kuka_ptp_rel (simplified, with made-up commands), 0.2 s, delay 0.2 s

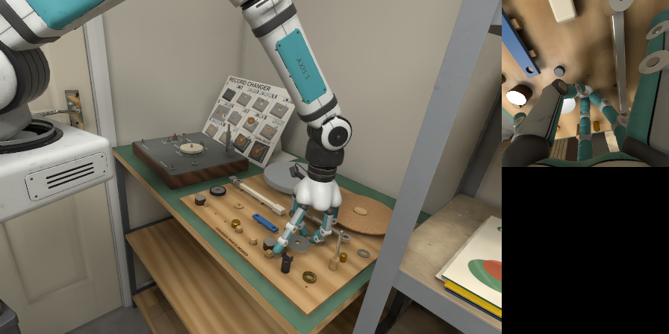R joints 47 46 97 -1 36 43, 435 -413 24, 0 -2 -100, 1 -100 2, 13, tips 0 -14 146, 113 -36 129, 9 12 146, -9 12 147, -111 -36 131. Torso joints 755. Base. Camera -137 -542 436, 81 43 -41, 50 -86 8

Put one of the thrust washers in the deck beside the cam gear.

GRIP(0.0)
SET_index({index_x -3.6, index_y 1.2, index_z 3.2})
SET_little({little_x 4.3, little_y 1.4, little_z 3.5})
